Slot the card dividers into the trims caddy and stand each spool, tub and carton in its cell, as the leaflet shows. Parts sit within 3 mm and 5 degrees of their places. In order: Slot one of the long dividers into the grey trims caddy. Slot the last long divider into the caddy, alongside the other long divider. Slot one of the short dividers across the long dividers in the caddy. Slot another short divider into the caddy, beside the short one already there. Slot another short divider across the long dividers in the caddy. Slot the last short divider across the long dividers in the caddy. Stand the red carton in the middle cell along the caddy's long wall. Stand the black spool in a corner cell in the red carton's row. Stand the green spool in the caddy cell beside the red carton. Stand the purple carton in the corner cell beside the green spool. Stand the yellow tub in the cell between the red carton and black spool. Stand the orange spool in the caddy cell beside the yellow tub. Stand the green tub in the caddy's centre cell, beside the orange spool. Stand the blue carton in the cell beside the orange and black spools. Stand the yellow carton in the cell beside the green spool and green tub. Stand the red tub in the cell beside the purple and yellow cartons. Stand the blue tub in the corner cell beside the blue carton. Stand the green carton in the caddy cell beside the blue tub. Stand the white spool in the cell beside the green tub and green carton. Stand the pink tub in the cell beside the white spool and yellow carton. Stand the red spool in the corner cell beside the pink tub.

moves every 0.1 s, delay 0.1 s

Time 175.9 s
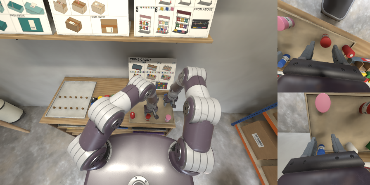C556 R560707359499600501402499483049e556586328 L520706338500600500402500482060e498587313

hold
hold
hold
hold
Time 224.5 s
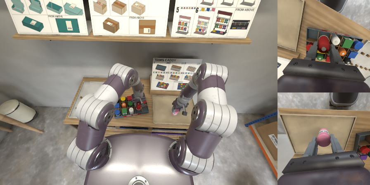C556 R565697341501600500402501482043e557573319 L491696356501600500402501481042e475578324

R443499509 L446499518
R443499510 L447499517
R443499510 L451499515
R443499510 L458499513
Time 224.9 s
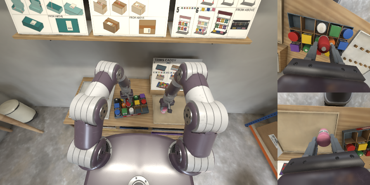C556 R543697346501600500402501482043e540574320 L469696364501600500402501481042e461579328

R444499510 L471499510
R444499509 L482499506
R444499510 L492499503
R445499509 L497499500500500500500
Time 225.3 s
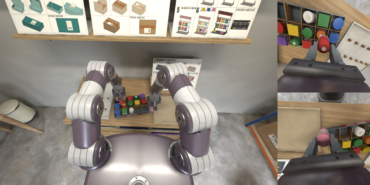C556 R520697350502600500402502482043e525577320 L458696368500600500402500481042e456580329

R450499508 L500499499
R457499507
R469499505
R481499503
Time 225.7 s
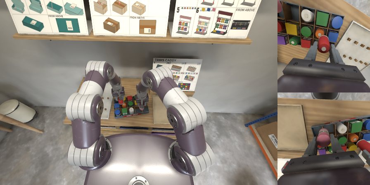C556 R500697354501600500402501482043e515580319 L458696368500600500402500481042e456580330

R491499501500500501500
hold
hold
hold
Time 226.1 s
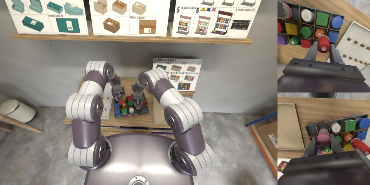C556 R497697354501600500402501482043e514581319 L458696368500600500402500481042e456580330

hold
R501499499 L501499499
R502499499 L502499499
R503499499
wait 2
